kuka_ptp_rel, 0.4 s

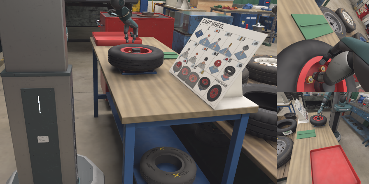R joints 63 26 122 -2 -1, 296 -441 957, -4 5 -100, 46 -88 -7, 13, tips 15 27 124, 15 66 126, 6 44 74. Torso joints 684. Base. Camera -1189 -235 1261, 91 -16 -39, -16 -99 5

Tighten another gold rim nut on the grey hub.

PTP_REL {A1 0.96, A2 1.06, A3 1.47, A4 -2.41, A5 -0.21}
GRIP(12.5)
